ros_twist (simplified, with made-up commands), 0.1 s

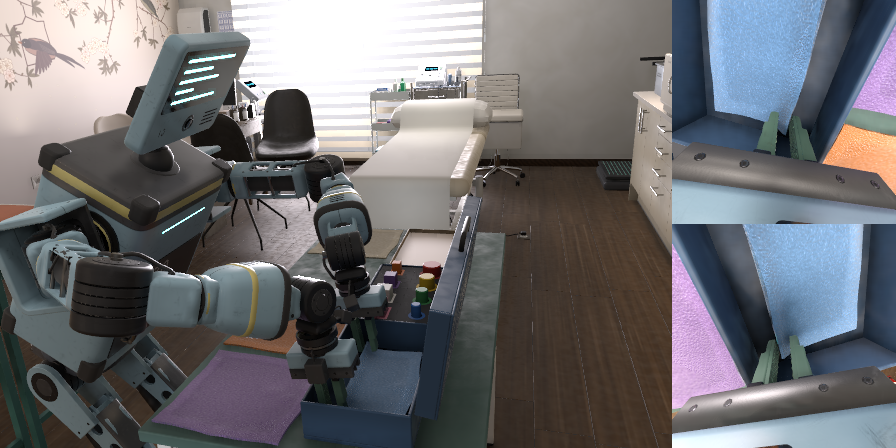R 557 -222 37, 16 0 -99, 99 -1 16, 17. L 561 -7 38, 17 0 -99, -99 1 -17, 17. Base. Camera 840 -1014 654, -29 90 -32, 95 29 -7

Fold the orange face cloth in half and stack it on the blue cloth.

right_twist: {linear: {x: -0.006, y: 0.000, z: 0.039}, angular: {x: 0.00, y: 0.00, z: 0.00}}
right_gripper: {position: 0.017}
left_twist: {linear: {x: -0.004, y: 0.001, z: 0.040}, angular: {x: 0.00, y: 0.00, z: 0.00}}
left_gripper: {position: 0.017}
cmd_vel: {linear: {x: 0.000, y: 0.000}, angular: {z: 0.00}}
